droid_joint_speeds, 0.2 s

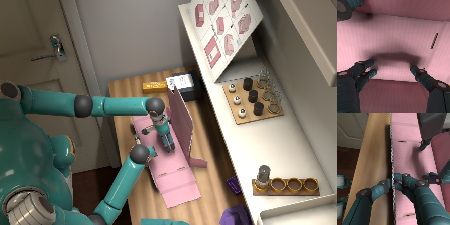R joints 32 -1 -19 99 26 -93 39, 441 42 46, 20 48 -85, 98 -9 17, 0, tips 0 -7 144, 12 6 146, -12 6 145. L joints 56 14 -28 68 30 -97 -57, 552 94 23, 12 0 -99, 4 100 0, 76, tips 0 45 146, 12 -51 146, -12 -45 147. Torso joints 479. Base. Camera 209 -948 1595, 21 58 -79, 91 -40 -6

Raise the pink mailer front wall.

[-0.01, 0.01, 0.01, -0.05, 0.03, 0.04, -0.03, 1.00, 0.000, 0.000, 0.000, 0.000, 0.000, 0.000, 0.000, 0.000, 0.000, 0.12, 0.05, 0.26, 0.32, 0.14, -0.51, 0.38, 0.69, 0.000, -0.073, -0.014, 0.000, 0.056, -0.007, 0.000, 0.054, -0.007, 0.002, 0.000, 0.000, 0.00]
